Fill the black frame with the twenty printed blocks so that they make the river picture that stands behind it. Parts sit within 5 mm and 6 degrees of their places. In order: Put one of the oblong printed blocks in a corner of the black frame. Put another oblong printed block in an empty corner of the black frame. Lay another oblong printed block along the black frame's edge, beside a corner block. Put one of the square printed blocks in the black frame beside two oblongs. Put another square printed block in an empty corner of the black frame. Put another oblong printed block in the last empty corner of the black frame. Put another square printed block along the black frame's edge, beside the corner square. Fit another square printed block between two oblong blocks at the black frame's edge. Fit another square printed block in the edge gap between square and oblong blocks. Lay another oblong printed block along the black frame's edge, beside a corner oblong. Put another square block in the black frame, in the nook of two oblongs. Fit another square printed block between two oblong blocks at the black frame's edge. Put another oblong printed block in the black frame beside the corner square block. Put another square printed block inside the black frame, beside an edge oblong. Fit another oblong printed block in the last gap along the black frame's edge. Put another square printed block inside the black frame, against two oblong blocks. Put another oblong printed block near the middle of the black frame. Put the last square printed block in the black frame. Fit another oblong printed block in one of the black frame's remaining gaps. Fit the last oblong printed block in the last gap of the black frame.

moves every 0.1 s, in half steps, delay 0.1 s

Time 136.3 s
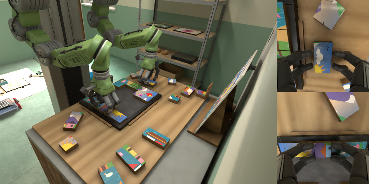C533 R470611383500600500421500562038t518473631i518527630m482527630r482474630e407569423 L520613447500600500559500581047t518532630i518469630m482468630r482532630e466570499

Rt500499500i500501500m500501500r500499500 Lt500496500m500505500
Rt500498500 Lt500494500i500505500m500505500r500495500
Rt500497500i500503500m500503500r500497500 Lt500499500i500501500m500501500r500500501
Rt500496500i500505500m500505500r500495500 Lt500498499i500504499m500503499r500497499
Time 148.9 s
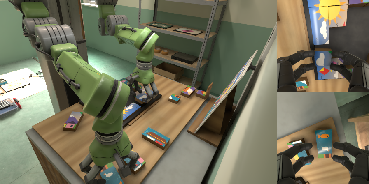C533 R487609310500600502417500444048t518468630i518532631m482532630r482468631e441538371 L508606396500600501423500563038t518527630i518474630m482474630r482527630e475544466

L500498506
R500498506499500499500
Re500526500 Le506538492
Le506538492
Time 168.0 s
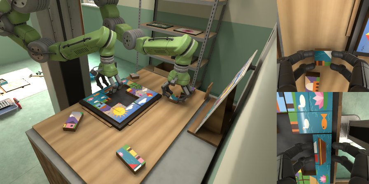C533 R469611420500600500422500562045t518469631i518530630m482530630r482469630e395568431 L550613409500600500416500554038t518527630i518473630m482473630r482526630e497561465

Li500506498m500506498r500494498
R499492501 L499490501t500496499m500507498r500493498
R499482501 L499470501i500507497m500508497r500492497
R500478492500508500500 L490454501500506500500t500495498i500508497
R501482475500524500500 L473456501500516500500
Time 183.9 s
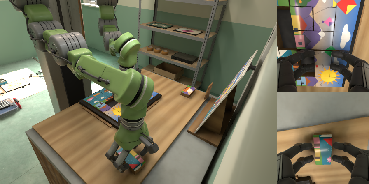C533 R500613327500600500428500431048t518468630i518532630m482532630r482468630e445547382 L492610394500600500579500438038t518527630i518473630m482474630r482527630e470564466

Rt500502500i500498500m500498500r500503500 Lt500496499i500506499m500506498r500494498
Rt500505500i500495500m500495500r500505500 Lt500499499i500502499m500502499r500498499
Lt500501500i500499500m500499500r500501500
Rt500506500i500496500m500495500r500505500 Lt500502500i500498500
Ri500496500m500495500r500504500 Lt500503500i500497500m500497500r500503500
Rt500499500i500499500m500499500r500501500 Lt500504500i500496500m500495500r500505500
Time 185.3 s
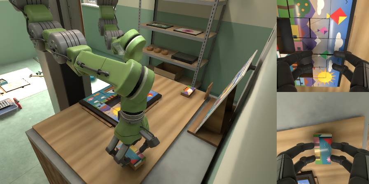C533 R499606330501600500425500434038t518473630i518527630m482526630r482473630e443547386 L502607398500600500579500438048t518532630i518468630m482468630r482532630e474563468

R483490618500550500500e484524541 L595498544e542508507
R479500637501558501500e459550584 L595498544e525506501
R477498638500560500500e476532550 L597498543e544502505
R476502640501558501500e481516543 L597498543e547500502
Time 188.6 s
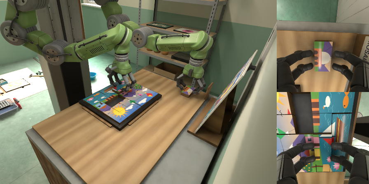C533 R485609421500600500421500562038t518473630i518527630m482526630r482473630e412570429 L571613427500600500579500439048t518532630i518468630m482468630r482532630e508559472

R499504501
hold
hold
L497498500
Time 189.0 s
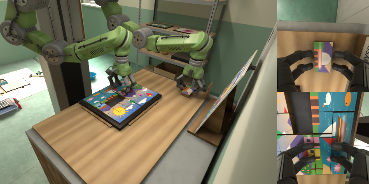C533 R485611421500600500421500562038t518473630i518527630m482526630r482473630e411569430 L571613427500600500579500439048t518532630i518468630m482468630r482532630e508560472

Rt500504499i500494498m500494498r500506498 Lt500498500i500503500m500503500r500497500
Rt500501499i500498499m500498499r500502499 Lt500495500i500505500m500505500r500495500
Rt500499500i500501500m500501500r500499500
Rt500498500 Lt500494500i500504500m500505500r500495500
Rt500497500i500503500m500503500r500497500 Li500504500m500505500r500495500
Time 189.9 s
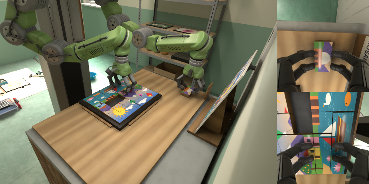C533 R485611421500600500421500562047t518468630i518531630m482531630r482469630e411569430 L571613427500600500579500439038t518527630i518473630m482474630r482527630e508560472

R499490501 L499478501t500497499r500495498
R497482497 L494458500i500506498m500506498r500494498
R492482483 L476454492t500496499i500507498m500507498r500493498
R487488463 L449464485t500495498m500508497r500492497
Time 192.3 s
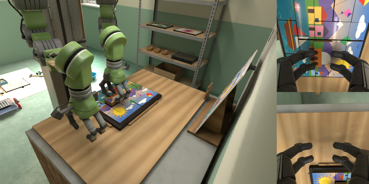C533 R463606346500600500421500562048t518468630i518532630m482532630r482468630e416561405 L480606396500600500579500438038t518527630i518474630m482474630r482527630e464562469

R500498503
L501500504
hold
hold
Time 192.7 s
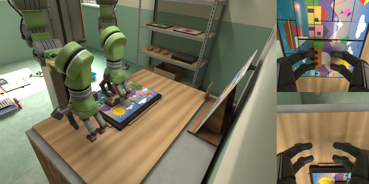C533 R463606346500600500421500562048t518468630i518532630m482532630r482468630e416561405 L480606396500600500579500438038t518527630i518474630m482474630r482527630e464562469

hold
R500498503
L499498501
hold
L497502503500502500500
L497508503
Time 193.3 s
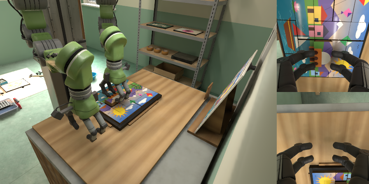C533 R463606346500600500421500562048t518468630i518532630m482532630r482468630e416561405 L480606396500600500579500438038t518527630i518474630m482474630r482527630e464562469

L499512501
L500514503
L500514503
L499512504e500514500
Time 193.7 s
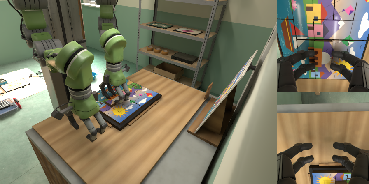C533 R463606346500600500421500562048t518468630i518532630m482532630r482468630e416561405 L480608396500600500578500438038t518527630i518474630m482474630r482527630e464564469

L499506501e500512500
hold
L500498503
hold
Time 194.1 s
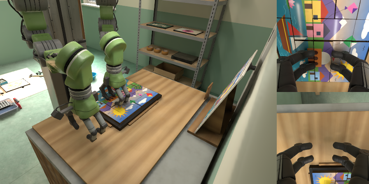C533 R463606346500600500421500562048t518468630i518532630m482532630r482468630e416561405 L480610396500600500578500437038t518527630i518474630m482474630r482527630e464566469

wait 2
Lt500496499i500506498m500506498r500494498
Lt500499499i500502499m500502499r500498499
Lt500501500i500499500m500499500r500501500
Lt500502500m500498500
Lt500503500i500497500m500497500r500503500
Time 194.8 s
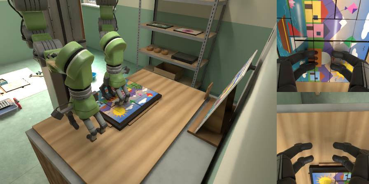C533 R463606346500600500421500562048t518468630i518532630m482532630r482468630e416561405 L480610396500600500578500437038t518528630i518473630m482473630r482527630e464566469

Lt500504500i500495500m500495500r500505500
hold
hold
hold
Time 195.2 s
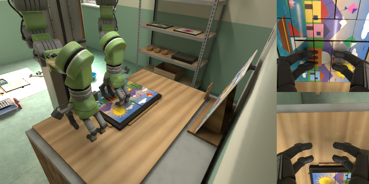C533 R463606346500600500421500562048t518468630i518532630m482532630r482468630e416561405 L480610396500600500578500437047t518532630i518469630m482469630r482532630e464566469

L500492503
L503484503
L517482514
L539484529500502500500
L570484552500506500500
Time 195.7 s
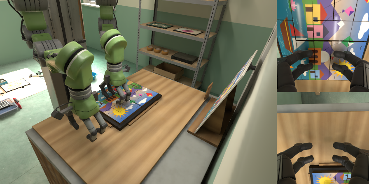C533 R463606346500600500421500562048t518468630i518532630m482532630r482468630e416561405 L481608397500600500578500437048t518532630i518468630m482468630r482532630e465564470

L593478568500508500500
Re501502499 L606476579500508500500e527482543
L607474580500508500500
L606474579501508499500
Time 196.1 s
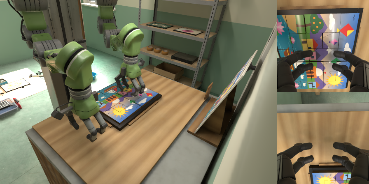C533 R463606346500600500421500562048t518468630i518532630m482532630r482468630e416561405 L501604411500600500575500433048t518532630i518468630m482468630r482532630e471562480

L606476579501508499500
L607474577501508499500
L607474577501508499500
L606470579500508497500
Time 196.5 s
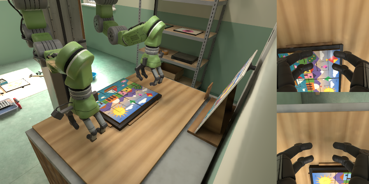C533 R463606346500600500421500562048t518468630i518532630m482532630r482468630e416562405 L520599425499600500571500430048t518532630i518468630m482468630r482532630e476561483

L602470577500508497500
L584478564500506497500
L560490545501504499500
L531496523
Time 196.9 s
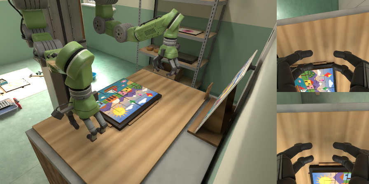C533 R463606347500600500421500562048t518468630i518532630m482532630r482468630e416562405 L541594440500600499567500426048t518532630i518468630m482468630r482532630e484558486

hold
L499498501
hold
hold
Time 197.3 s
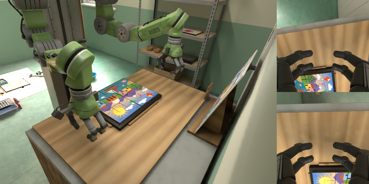C533 R463606346500600500421500562048t518468630i518532630m482532630r482468630e416561405 L545594443500600500566500425048t518532630i518468630m482468630r482532630e487557486

hold
hold
hold
hold
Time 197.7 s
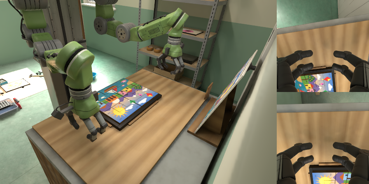C533 R463606347500600500421500562048t518468630i518532630m482532630r482468630e416561405 L545594443500600500567500425048t518532630i518468630m482468630r482532630e487558486

hold
hold
hold
hold
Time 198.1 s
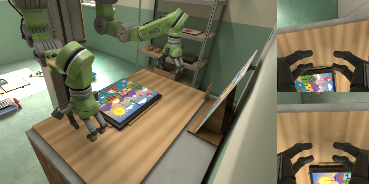C533 R463606346500600500421500562048t518468630i518532630m482532630r482468630e416561405 L545594443500600500567500425048t518532630i518468630m482468630r482532630e487558486

done
